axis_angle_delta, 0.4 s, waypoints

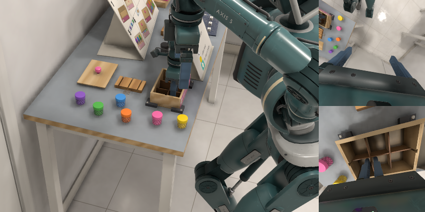R 311 -205 36, 1 0 -100, -31 -95 -1, 12. L 352 223 440, 0 0 -100, 0 100 0, 110. Base. Camera 470 1058 1024, -7 -77 -64, -100 4 5

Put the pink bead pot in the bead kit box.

right position: 0.5 1.3 4.3; rotation: 0.02 -0.04 1.00 3.6
left position: 0.0 0.0 0.0
base: 0.0 0.0 0.0
